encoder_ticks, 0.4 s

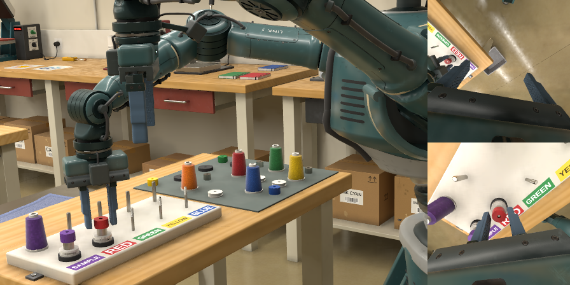R joints 102 12 -123 65 -64 69 116, 563 -88 67, -1 0 -100, -94 -33 1, 34. L joints 128 31 -111 95 -58 88 -123, 448 130 280, 0 0 -100, 0 100 0, 110. Torso joints 412. Base. Camera 339 1143 479, 1 -98 -22, -100 0 -5
3210,2179,647,2787,1314,2833,3366,34,3502,2402,789,3127,1384,3054,652,110,412,0,0,2048

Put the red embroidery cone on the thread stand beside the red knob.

3257,2227,656,2854,1312,2848,3343,34,3502,2401,789,3126,1384,3054,653,110,412,0,0,2048
